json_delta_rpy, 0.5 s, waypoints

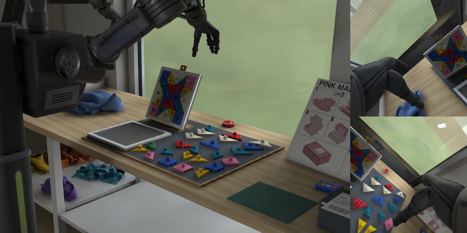R 490 -289 366, 0 0 -100, 100 0 0, 81, tips 13 -11 103, 20 89 104, 5 90 105, -8 34 57, -18 32 53. L 529 209 364, 0 0 -100, -100 0 0, 81, tips 13 10 103, 18 -89 104, 3 -90 105, -11 -90 102, -24 -88 86. Base. Camera -681 -1322 624, 68 68 -29, 71 -71 0

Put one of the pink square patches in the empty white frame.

{"right": {"position": {"x": -33.2, "y": -149.1, "z": -23.0}, "rotation": {"roll": 1.9, "pitch": -3.7, "yaw": -14.7}, "thumb": {"thumb_x": -0.2, "thumb_y": 0.3, "thumb_z": 0.1}, "index": {"index_x": -0.4, "index_y": 0.1, "index_z": 0.0}, "middle": {"middle_x": 0.1, "middle_y": 0.0, "middle_z": 0.0}, "ring": {"ring_x": -0.2, "ring_y": -0.3, "ring_z": -1.0}, "little": {"little_x": 0.9, "little_y": 0.0, "little_z": -3.0}}, "left": {"position": {"x": -0.1, "y": -0.3, "z": 0.1}, "rotation": {"roll": 0.0, "pitch": -0.1, "yaw": 0.0}}, "base": {"forward": -0.2, "left": 0.2, "turn_left": 0.0}}
